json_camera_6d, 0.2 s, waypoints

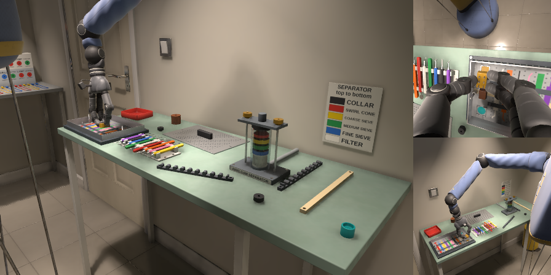R -412 -67 1267, 11 99 6, -71 4 70, 17, tips 0 -21 176, 15 19 178, -15 18 178. Base. Camera 1267, 0 -95 -32
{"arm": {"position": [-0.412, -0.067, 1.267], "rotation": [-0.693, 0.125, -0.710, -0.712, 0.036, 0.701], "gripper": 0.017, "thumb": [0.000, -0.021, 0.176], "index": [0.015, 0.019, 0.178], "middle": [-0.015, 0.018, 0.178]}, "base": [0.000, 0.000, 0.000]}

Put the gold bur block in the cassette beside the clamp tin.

{"arm": {"position": [-0.412, -0.067, 1.267], "rotation": [-0.694, 0.124, -0.710, -0.711, 0.036, 0.702], "gripper": 0.003, "thumb": [0.000, -0.010, 0.172], "index": [0.015, 0.010, 0.175], "middle": [-0.015, 0.009, 0.174]}, "base": [0.000, 0.000, 0.000]}
